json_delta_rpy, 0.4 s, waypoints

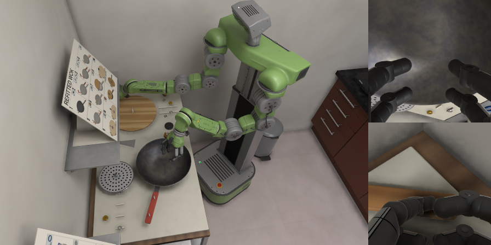R 557 -630 37, 31 -65 -69, -91 -42 0, 0, tips 0 1 147, 18 11 108, -18 11 108, -18 -11 108. L 546 52 157, 39 4 -92, -11 99 0, 39, tips 18 27 147, 18 -28 147, -18 -27 146, -18 27 147. Base. Camera 924 671 1327, -38 -50 -78, -82 58 2

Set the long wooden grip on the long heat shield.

{"right": {"position": {"x": -16.3, "y": 19.1, "z": -2.1}, "rotation": {"roll": 0.3, "pitch": 0.0, "yaw": -5.7}, "thumb": {"thumb_x": -1.0, "thumb_y": -3.3, "thumb_z": 0.5}, "index": {"index_x": 0.0, "index_y": 0.2, "index_z": 0.2}, "middle": {"middle_x": 0.0, "middle_y": -0.1, "middle_z": -0.2}, "ring": {"ring_x": 0.0, "ring_y": -0.1, "ring_z": 0.2}}, "left": {"position": {"x": 0.2, "y": -0.1, "z": -0.1}, "index": {"index_x": 0.0, "index_y": -0.7, "index_z": 0.1}, "middle": {"middle_x": 0.0, "middle_y": -0.2, "middle_z": 0.0}, "ring": {"ring_x": 0.0, "ring_y": -0.5, "ring_z": 0.0}}, "base": {"forward": 0.1, "left": 0.3, "turn_left": 0.0}}
